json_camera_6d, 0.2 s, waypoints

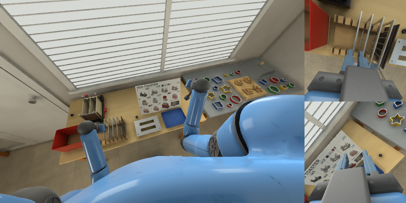R 274 -113 734, 11 -15 98, 92 40 -5, 40. L -359 212 738, -7 34 94, 96 -24 16, 17. Base. Camera 914, 0 -56 -83
{"right": {"position": [0.274, -0.113, 0.734], "rotation": [0.384, -0.905, -0.182, 0.916, 0.398, -0.045], "gripper": 0.040}, "left": {"position": [-0.359, 0.212, 0.738], "rotation": [-0.280, -0.910, 0.307, 0.957, -0.240, 0.162], "gripper": 0.017}, "base": [0.000, 0.000, 0.000]}

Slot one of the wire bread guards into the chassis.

{"right": {"position": [0.273, -0.113, 0.734], "rotation": [0.384, -0.905, -0.182, 0.916, 0.398, -0.045], "gripper": 0.040}, "left": {"position": [-0.363, 0.226, 0.755], "rotation": [-0.268, -0.914, 0.305, 0.962, -0.236, 0.137], "gripper": 0.017}, "base": [0.000, 0.000, 0.000]}
